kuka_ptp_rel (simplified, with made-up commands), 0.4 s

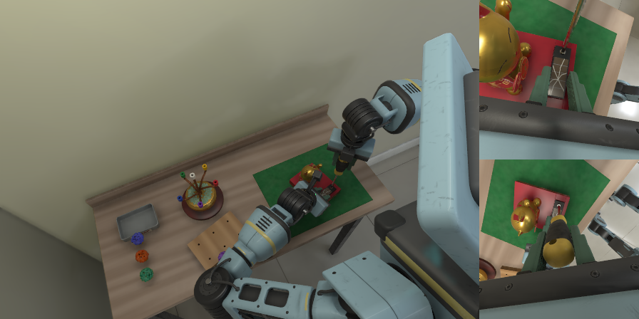R joints 118 9 -84 99 -87 94 -44, 425 35 977, 0 2 -100, -72 -69 -1, 33. L joints 72 52 -71 124 -115 44 -11, 414 80 826, 20 -69 -70, -97 -26 -2, 25. Torso joints 408. Base. Camera 86 445 1769, 51 -15 -84, -38 -92 -7

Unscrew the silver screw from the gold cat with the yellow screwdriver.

R: PTP_REL {A1 -0.64, A2 -0.48, A3 0.71, A4 -0.52, A5 -0.46, A6 1.60, A7 -47.92}
R: GRIP(15.0)
L: GRIP(19.5)
